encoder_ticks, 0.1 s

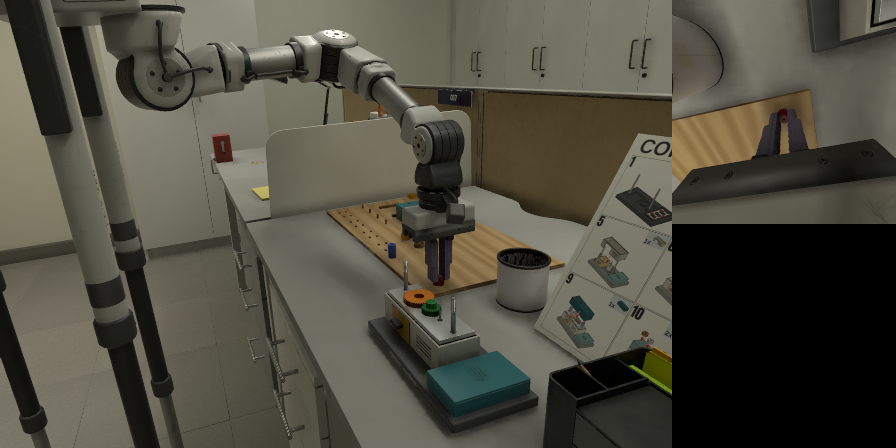R joints -19 95 113 107 92 67 3, 643 -243 31, 0 0 -100, -100 0 0, 11. Torso joints 650. Base. Camera 263 -887 382, 28 90 -32, 94 -32 -7
1831,3127,3330,3263,3097,2806,2079,11,650,0,0,2048

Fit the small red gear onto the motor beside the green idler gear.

1828,3134,3323,3268,3089,2811,2080,9,650,0,0,2048
